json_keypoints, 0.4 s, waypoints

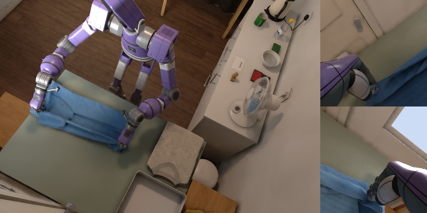R 613 -302 878, 7 0 -100, 100 -1 7, 0, tips 16 41 125, 22 50 125, 8 51 125, -13 47 122. L 565 219 873, 14 0 -99, -99 0 -14, 0, tips 15 -45 121, 16 -59 125, 3 -55 124, -12 -52 122. Base. Camera 957 378 2426, -42 -3 -91, -42 89 16
{"right": {"points": [604.3, -302.1, 998.1, 602.7, -302.2, 877.7, 622.6, -302.3, 879.1], "thumb": [16.2, 40.7, 124.5], "index": [22.5, 49.6, 125.5], "middle": [7.6, 50.5, 125.3], "ring": [-12.8, 47.1, 121.9]}, "left": {"points": [548.8, 219.8, 991.9, 555.2, 219.3, 871.6, 575.0, 219.2, 874.4], "thumb": [14.9, -45.4, 121.0], "index": [16.3, -59.1, 125.2], "middle": [3.3, -54.9, 124.4], "ring": [-12.4, -51.7, 121.6]}, "base": [0.0, 0.0, 0.000]}

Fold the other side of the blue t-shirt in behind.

{"right": {"points": [586.0, -303.9, 973.3, 587.2, -304.2, 852.9, 607.1, -304.3, 854.8], "thumb": [20.3, 76.4, 104.8], "index": [17.8, 27.1, 113.9], "middle": [4.8, 39.4, 118.8], "ring": [-12.8, 47.0, 121.9]}, "left": {"points": [524.3, 220.8, 968.3, 540.1, 220.7, 848.9, 559.6, 220.6, 853.2], "thumb": [19.2, -69.4, 108.0], "index": [19.6, -38.0, 116.4], "middle": [4.3, -47.0, 120.5]}, "base": [0.1, 0.1, 0.000]}
